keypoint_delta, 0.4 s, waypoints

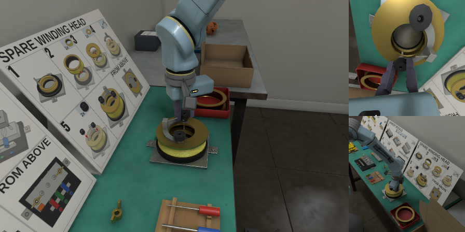R 12 314 471, 0 100 -1, -92 0 -39, 24. Camera 1171, 0 56 83, 100 1 0

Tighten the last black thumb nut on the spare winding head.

R500501511479500473525500526
